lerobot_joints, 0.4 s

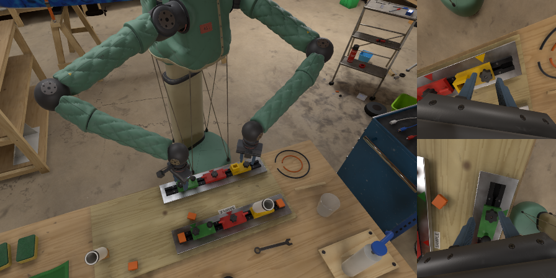R joints 35 85 -63 119 -111 69 125, 534 -550 91, 1 -4 -100, -100 -4 -1, 52. L joints 80 4 -107 90 -101 73 -147, 652 -242 92, 0 0 -100, 83 55 0, 42. Torso joints 889. Base. Camera 1075 -866 1124, -48 43 -76, 67 74 -1
{"right_j1.pos": 34.9, "right_j2.pos": 84.8, "right_j3.pos": -62.7, "right_j4.pos": 118.7, "right_j5.pos": -111.2, "right_j6.pos": 69.1, "right_j7.pos": 125.2, "right_grip.pos": 47, "left_j1.pos": 80.4, "left_j2.pos": 3.6, "left_j3.pos": -106.7, "left_j4.pos": 90.3, "left_j5.pos": -100.7, "left_j6.pos": 72.6, "left_j7.pos": -146.6, "left_grip.pos": 38, "t1.pos": 889.5, "forward.pos": 0.0, "left.pos": 0.0, "turn_left.pos": 0.0}

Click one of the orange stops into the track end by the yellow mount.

{"right_j1.pos": 37.0, "right_j2.pos": 80.6, "right_j3.pos": -62.5, "right_j4.pos": 116.5, "right_j5.pos": -123.2, "right_j6.pos": 75.5, "right_j7.pos": 117.7, "right_grip.pos": 47, "left_j1.pos": 78.3, "left_j2.pos": 4.2, "left_j3.pos": -103.5, "left_j4.pos": 90.5, "left_j5.pos": -102.8, "left_j6.pos": 75.7, "left_j7.pos": -106.9, "left_grip.pos": 38, "t1.pos": 888.9, "forward.pos": -0.1, "left.pos": 0.0, "turn_left.pos": 0.0}
